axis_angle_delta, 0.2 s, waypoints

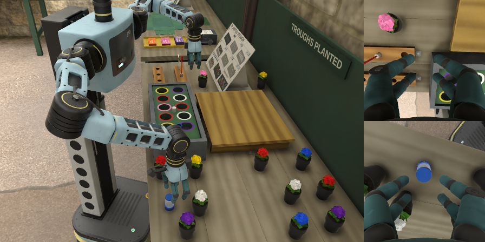R 425 -328 75, 0 0 -100, -63 78 0, 48, tips 19 -33 131, 19 32 131, -19 32 131, -19 -32 131. L 301 396 188, 2 5 -100, 41 -91 -3, 30, tips 19 23 131, 19 -23 131, -19 -23 131, -19 23 131. Base. Camera 620 -992 862, -21 78 -59, 96 28 2

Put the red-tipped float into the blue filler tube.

right position: 0.0 0.0 0.0; gripper: 4.9; thumb: 0.0 0.0 0.0; index: 0.0 0.1 0.1; middle: 0.0 0.1 0.1; ring: 0.0 -0.1 0.1
left position: -4.2 5.8 0.5; rotation: -0.91 0.29 -0.28 0.8; gripper: 3.0; index: 0.0 0.1 0.0; middle: 0.0 0.0 0.0; ring: 0.0 0.1 0.0
base: 0.0 0.0 0.0
